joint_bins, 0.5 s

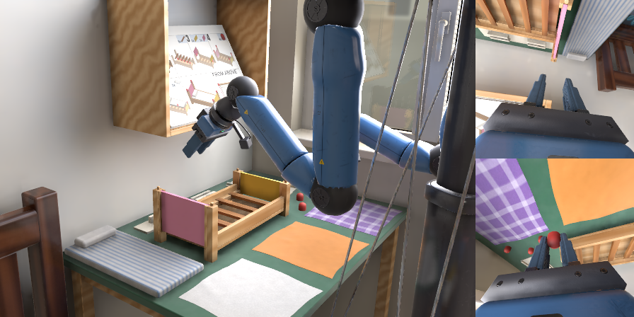R joints -23 2 106 0 -93 -1, 466 -54 888, 24 10 -97, -40 92 0, 25. L joints 22 -11 141 -6 -88 7, 426 377 1045, 58 34 -74, -50 86 0, 36. Torso joints 738. Base. Camera -739 779 1399, 87 -39 -29, -41 -91 2

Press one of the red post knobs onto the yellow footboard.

124 175 77 127 132 131 1 128 128 128 128 128 128 97 128 128 128 128
